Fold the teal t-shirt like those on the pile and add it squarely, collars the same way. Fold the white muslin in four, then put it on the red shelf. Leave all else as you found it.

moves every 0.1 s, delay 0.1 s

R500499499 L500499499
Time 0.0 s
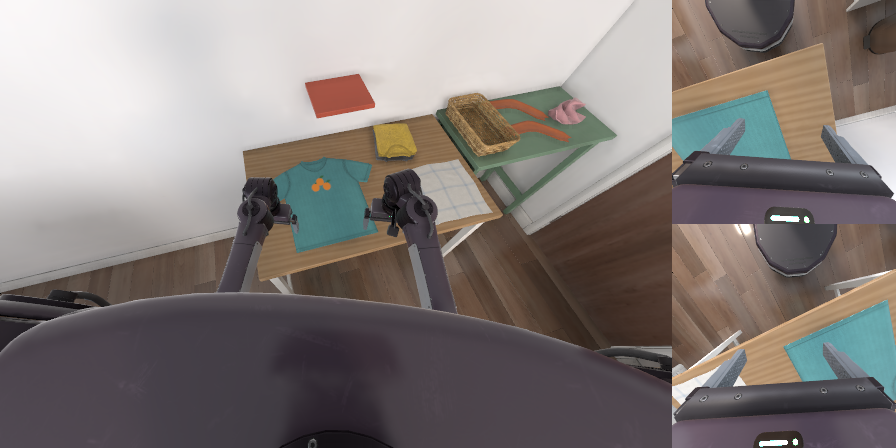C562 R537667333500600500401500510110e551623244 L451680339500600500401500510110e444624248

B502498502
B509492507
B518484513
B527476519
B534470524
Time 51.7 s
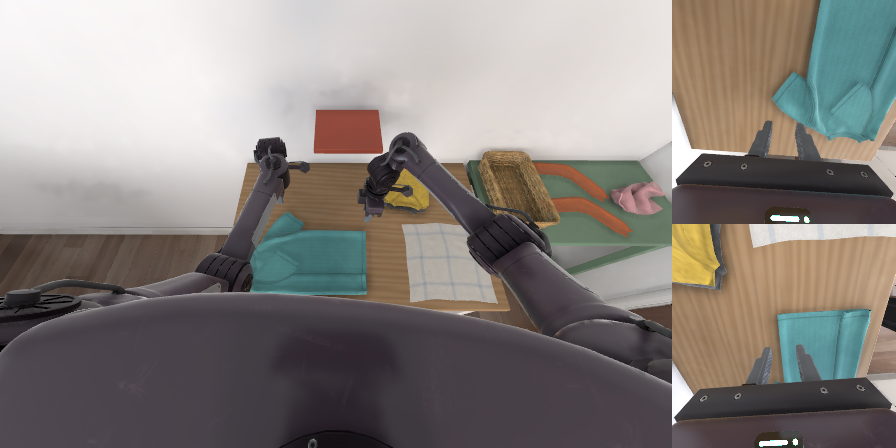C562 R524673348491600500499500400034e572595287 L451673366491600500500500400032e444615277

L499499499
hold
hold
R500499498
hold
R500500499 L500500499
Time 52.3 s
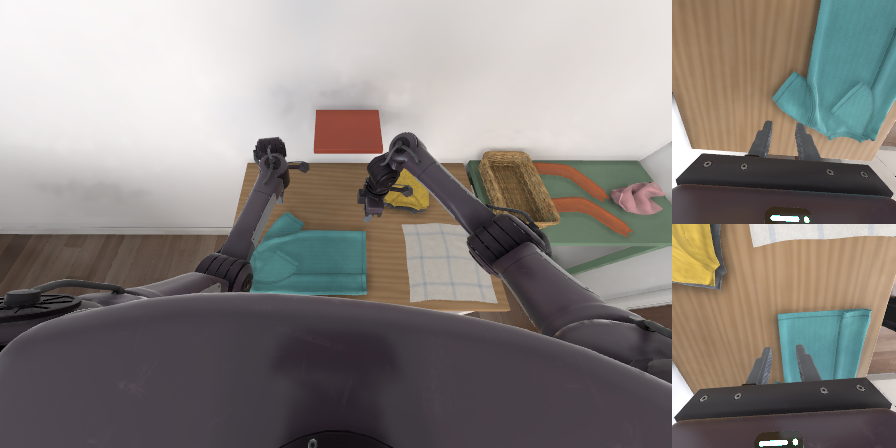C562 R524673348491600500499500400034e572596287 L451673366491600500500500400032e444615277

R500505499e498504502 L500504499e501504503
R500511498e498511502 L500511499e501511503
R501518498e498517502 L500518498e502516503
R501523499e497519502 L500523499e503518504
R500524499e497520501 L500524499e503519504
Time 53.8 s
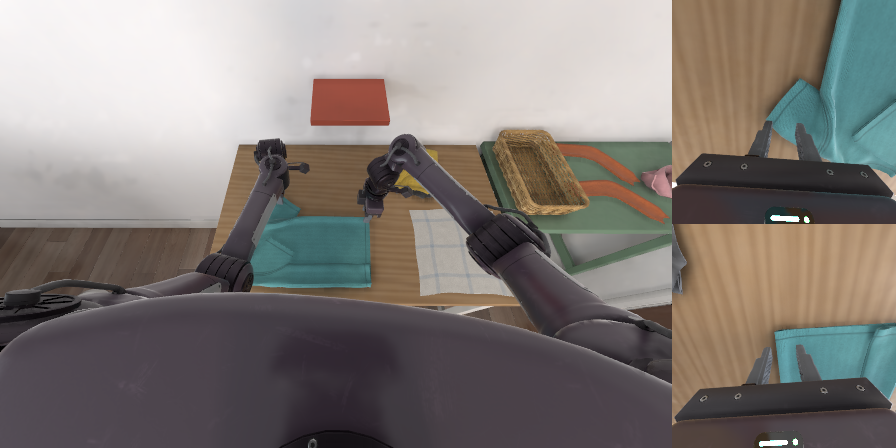C562 R524674348491600500499500400034e571595287 L451674366491600500500500400032e445614277

hold
hold
hold
hold
hold
R500502499 L501501499
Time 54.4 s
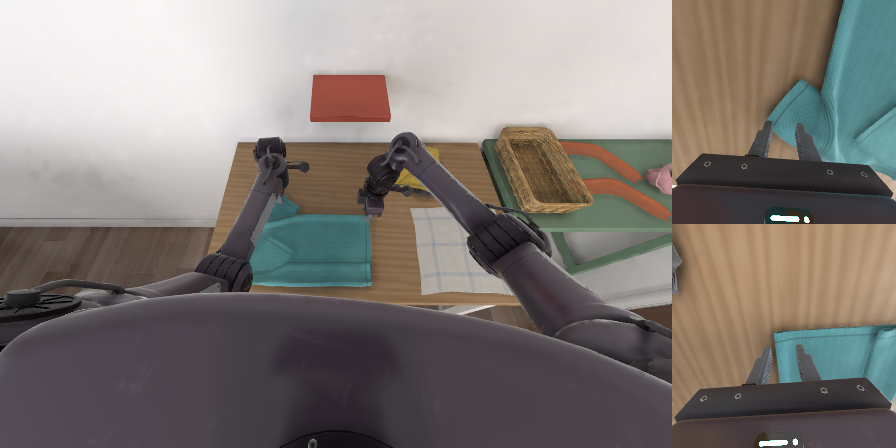C562 R524673348491600500499500400034e572595287 L451673366491600500500500400032e444615277

R500504499 L501504498
R500507498 L502507498500501500500
R500509497 L503509499
R500510497 L504509499
R501509498 L504509499
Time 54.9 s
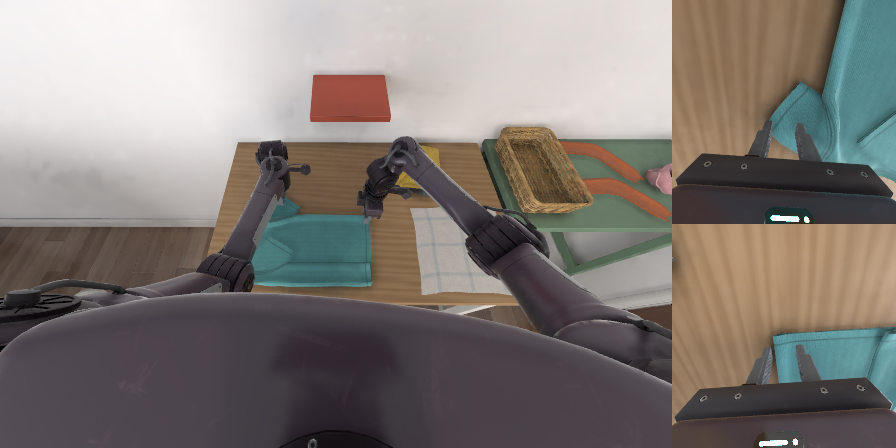C562 R524676348491600500499500400034e571596287 L452676366491600500499500400032e445615277

R500507499 L503507499
R500505498 L501504499
L500501499
hold
R500499499
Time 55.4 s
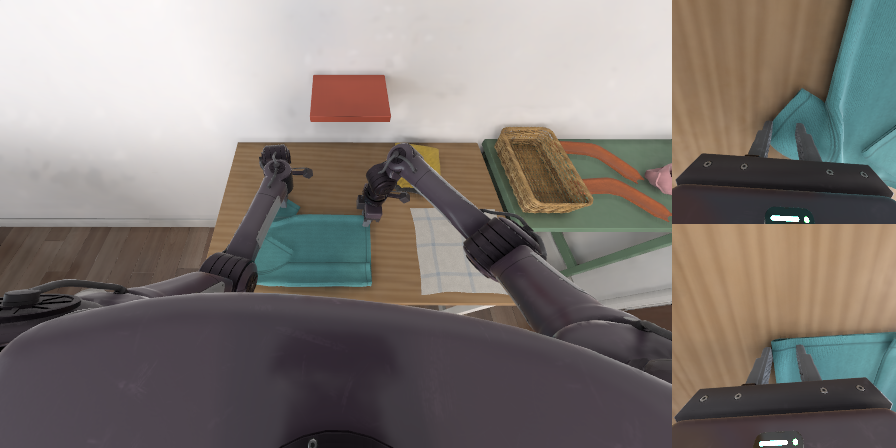C562 R524680348491600500499500400034e571597286 L453680366491600500499500400032e447615278

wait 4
L500499498
hold
hold
R501499498
hold
R500501498 L500501498
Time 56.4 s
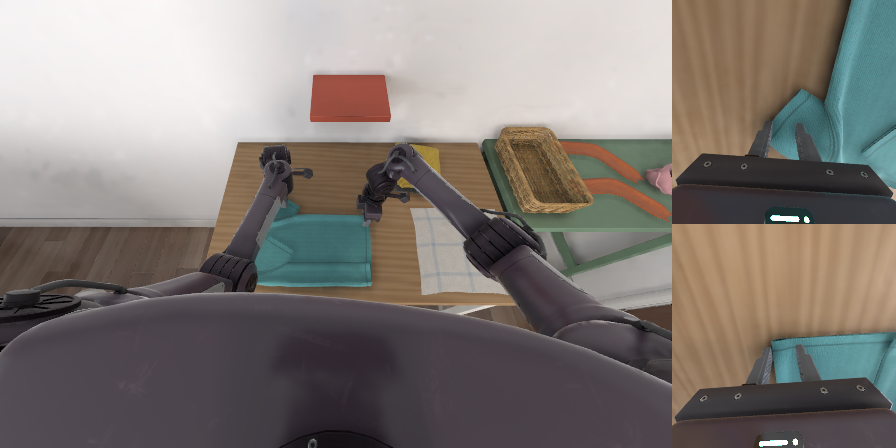C562 R524680348491600500499500400034e571597286 L453680366491600500499500400032e447615277

R500506499 L500504497
R500508499 L500505497
R500505499
R500504498 L501501499
hold
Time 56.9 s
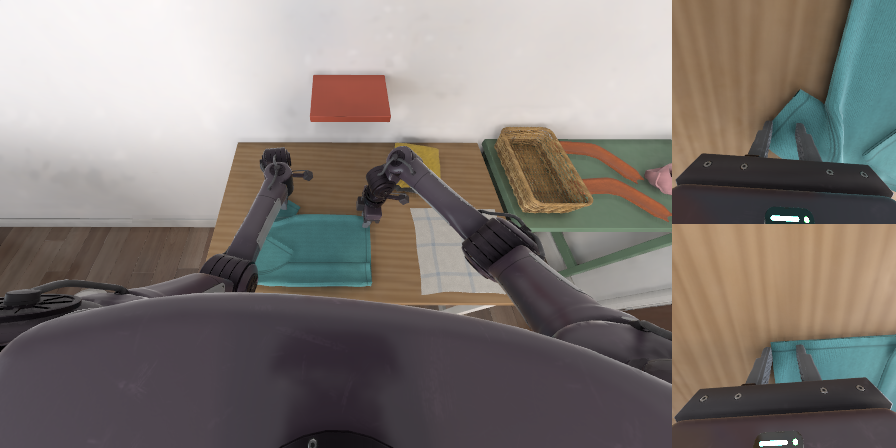C562 R524682348491600500499500400034e570597286 L453681365491600500499500400032e447615277

L500501500
L500502500
R500503498
L500502499
R500503498500500500491 L500502498500500500494
R500503497500500500490 L500502497
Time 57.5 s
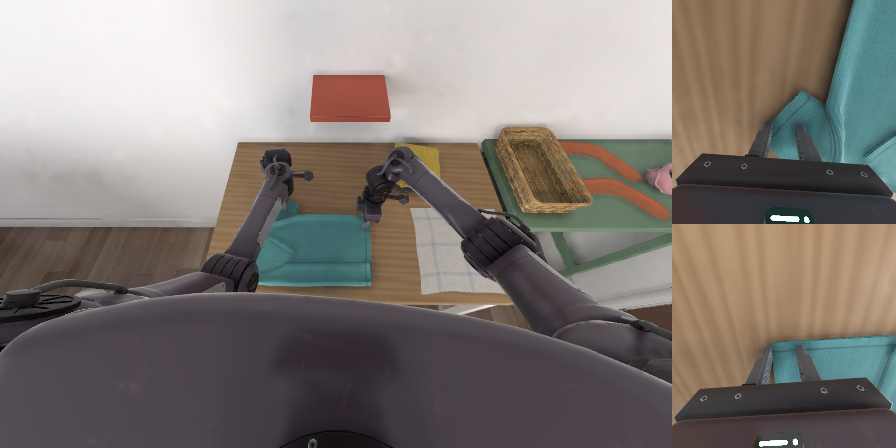C562 R524682348491600500499500400034e570597287 L453682366491600500499500400032e447615278

R500503495 L500502496500500500490
R500503494 L500502495
R501503495501500501490 L499502494500500500493
R501503495500500501490 L499502494
R501503496500500500495 L500502495499500500496
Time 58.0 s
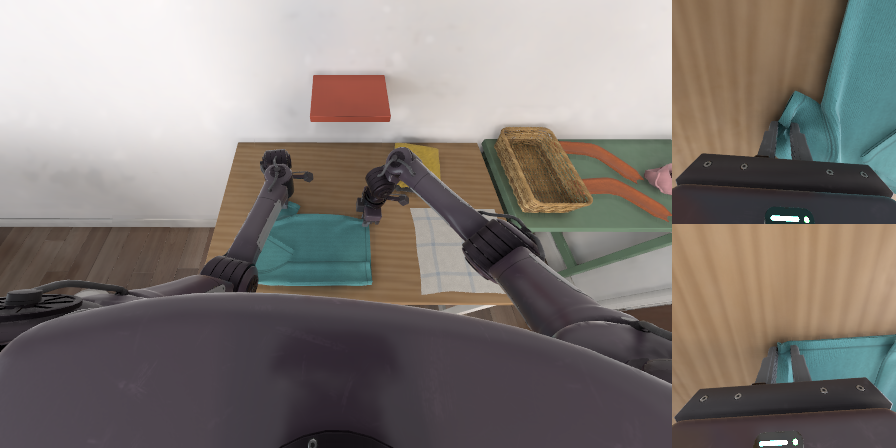C562 R524682347491600500500500400016e571598286 L453682365491600501499500400016e447616276

R501503496 L500503496
R501503495500500500494 L499503495500500500494
R501503493500500500494 L499503493500500500494
R501503494 L499503493
hold
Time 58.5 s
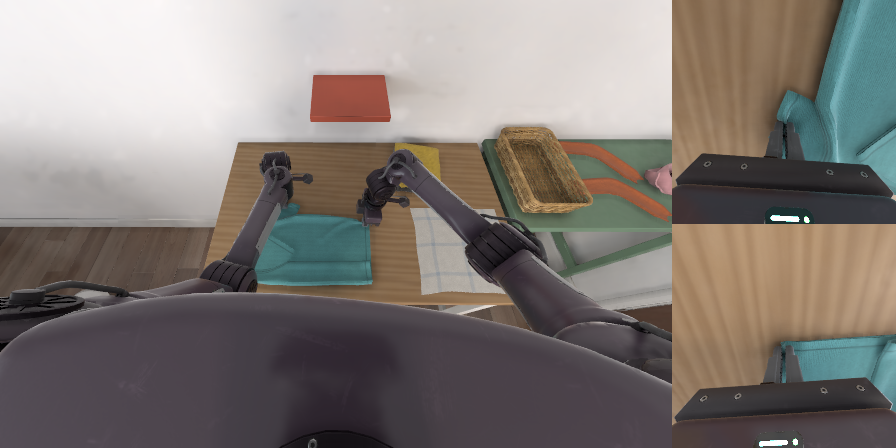C562 R524682345491600500500500400005e572599285 L453682363491600501499501400004e447617275

hold
R501503497500500500490
hold
hold
R501501497500501499500 L499499497
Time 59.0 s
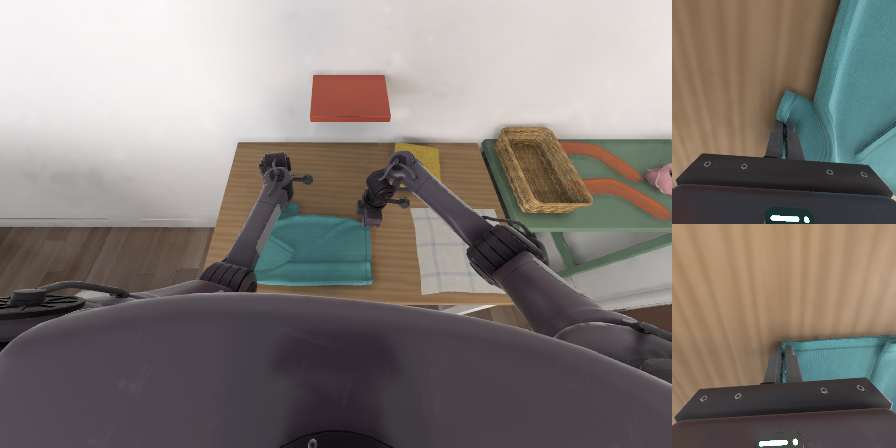C562 R524682345491600501500501400004e572599284 L453682363491600501499501400004e446617274

R502499497501501499500 L499494497500499500500
R502496497502501499500 L499488497502499500500
R501494497503500500500 L500483496504500500500
R501493497504500500500 L500482493504500500500
R501492496504500500500 L500481492504500500500
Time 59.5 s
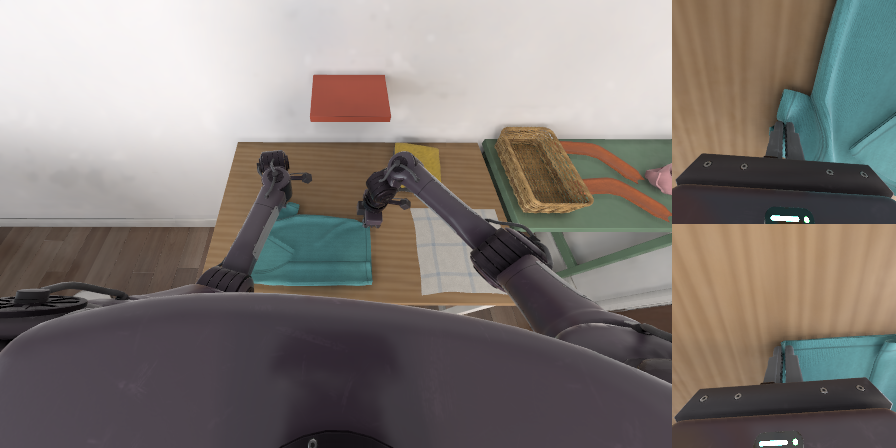C562 R524681344492600504499503400004e575600282 L453677361491600503499503400003e444618270

R500492496505500500500 L500480491505500500500
R500492496505500500500 L500481489505500500500
R500492495505500500500 L500482487504500500500
R500492494505500500500 L499483485504500500500
R500493494505500500500 L500484483505500500500
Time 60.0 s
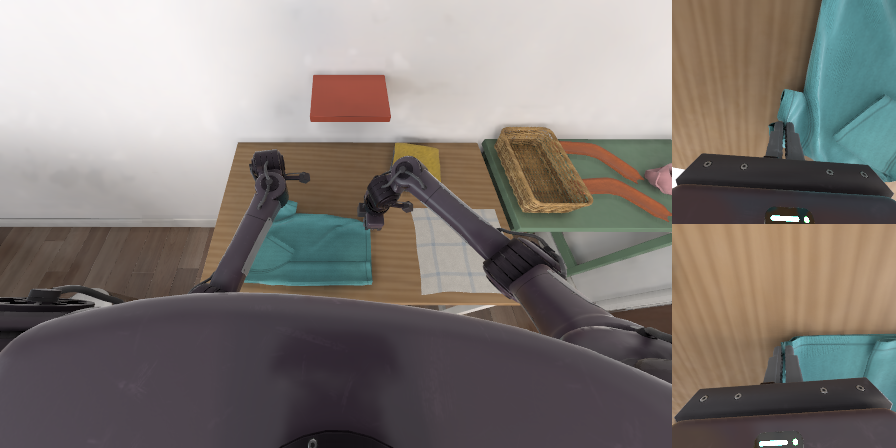C562 R524676342492599513499513401004e581602278 L453667356492599512499512401003e439621263

R500494493505500500500 L500485481505500500500
R500495492505500500500 L500487480504500500500
R500495492505500500500 L500488479504500500500
R500496492504500500500 L500490478505500500500
R500496492505500500500 L500492477505500500500
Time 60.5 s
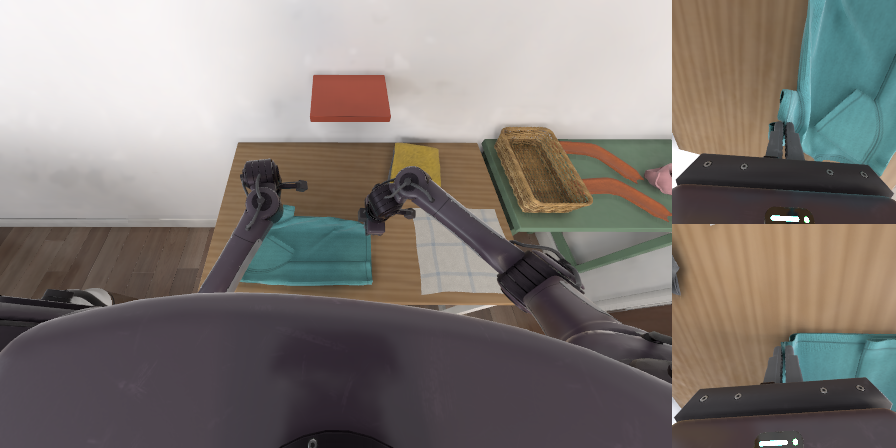C562 R524673339492597522499522402004e586603273 L453659346492597521499521402003e431622252

R500497492505500500500 L500494477504500500500
R500497492505500500500 L500496477504500500500
R500498492505500500500 L500498476505500500500
R500499491505500500500 L500500476505500500500
R500500491505500500500 L499502476505500500500
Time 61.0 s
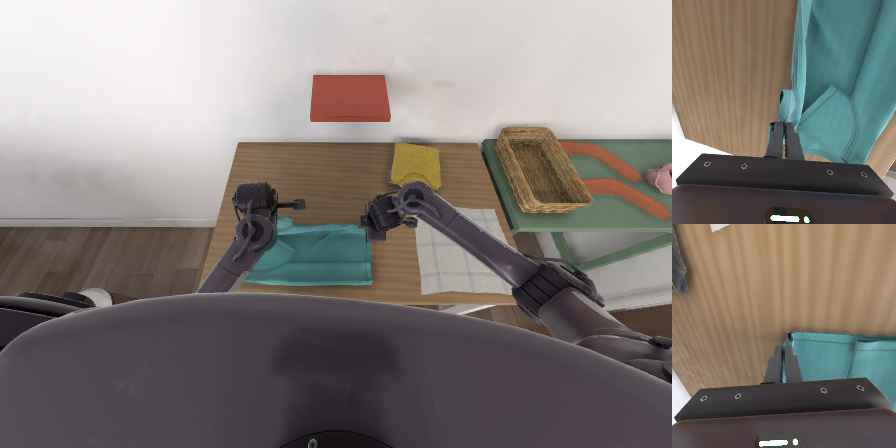C562 R524672335492595530499530405004e592604267 L453656333492595530499530405003e422620238

R500501492505500500500 L500504477505500500500
R500501492505500500500 L500505478504499500500
R501502492505500500500 L500507478504500500500
R500503493505500500500 L500509479505500500500
R500503493505500500500 L500510481505500501500
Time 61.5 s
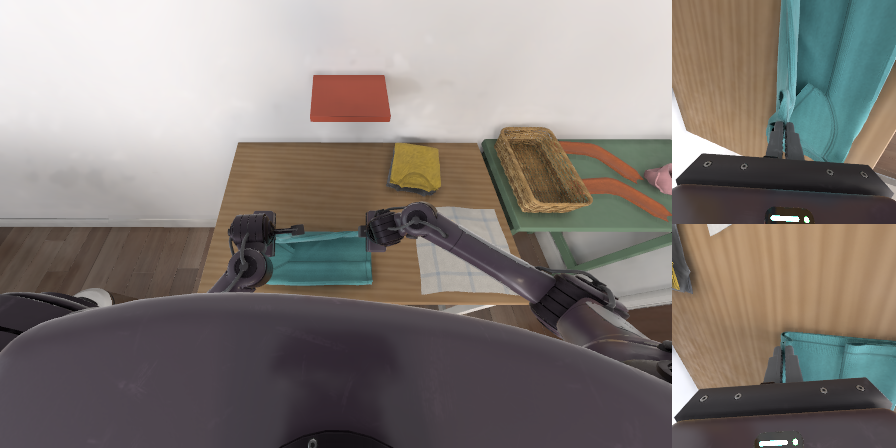C562 R524673331492592539499539408004e598602263 L453659321492592538500539408003e415616225

R500503494505500500500 L500512482505500501500e493490479
R499504495505500501500 L500514483505500500500e500490475
R500505495505500500500 L500514485505500500500e503491477
R500505495505500500500 L500515487505500500500e502491481
R500505496505500500500 L500516490505500500500e501492485
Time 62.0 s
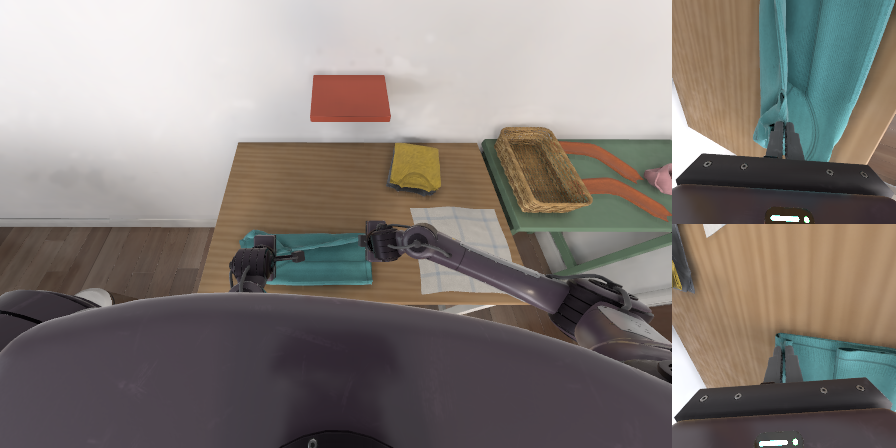C562 R524675328492588547499547412004e602600261 L453666312492588547499547412003e413610212

R500505496505500500500 L499516492504500500500e500494489
R500505497505500500500 L500516493504500500500e500496492
R500505498504500500500 L500514495504500500500e500497495
R501504499504500500500 L500512497503500500500
R500503499 L500510498503500500495
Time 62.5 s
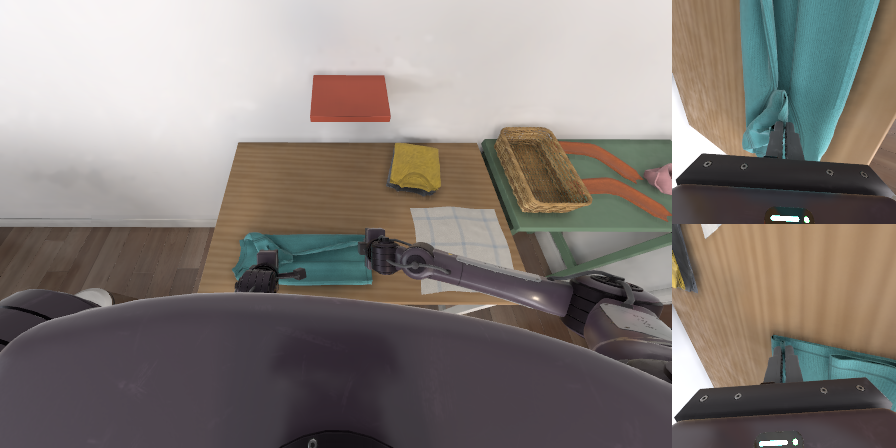C562 R524679327492584554499554416004e604598262 L453675308492584554499554416003e413607206

R500502499502500500500
L500501499
hold
R500499499
hold
